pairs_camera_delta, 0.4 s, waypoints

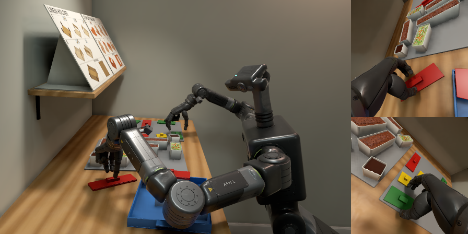R 10 55 1606, -7 97 25, -99 -4 -13, 68, tips 15 5 125, 24 88 126, 6 88 126, -10 41 66, -21 39 59. L -220 190 1074, -7 97 25, 54 25 -80, 36, tips 15 -21 125, 24 -72 125, 6 -73 126, -10 -40 66, -21 -39 59. Base. Camera 1365, 7 -97 -25

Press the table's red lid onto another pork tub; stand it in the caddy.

R: position x=+1 y=+2 z=+1 rotation rx=+0.2 ry=+0.0 rz=+0.0 grip=-1 thumb thumb_x=+0 thumb_y=+0 thumb_z=+0 index index_x=+0 index_y=+0 index_z=+0 middle middle_x=+0 middle_y=+0 middle_z=+0 ring ring_x=+0 ring_y=+0 ring_z=+0 little little_x=+0 little_y=+0 little_z=+0 | L: position x=+0 y=+0 z=+0 rotation rx=+0.1 ry=+0.0 rz=+0.0 grip=-1 thumb thumb_x=+0 thumb_y=+0 thumb_z=+0 index index_x=+0 index_y=+0 index_z=+0 middle middle_x=+0 middle_y=+0 middle_z=+0 ring ring_x=+0 ring_y=+0 ring_z=-1 little little_x=+0 little_y=+1 little_z=+0
